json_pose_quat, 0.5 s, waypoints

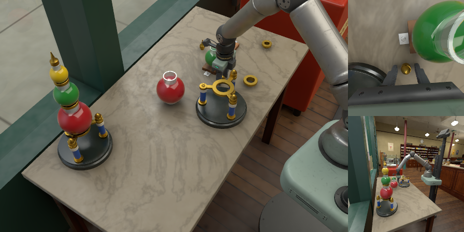R 587 -38 14, 0 0 -100, 24 -97 0, 43. Base. Camera -106 814 1085, 49 -41 -77, -67 -74 -3
{"arm": {"position": [0.587, -0.038, 0.014], "rotation": [0.001, 0.993, 0.120, 0.000], "gripper": 0.043}, "base": [0.000, 0.000, 0.000]}

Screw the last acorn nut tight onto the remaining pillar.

{"arm": {"position": [0.587, -0.037, 0.030], "rotation": [0.001, 0.992, 0.130, 0.000], "gripper": 0.000}}
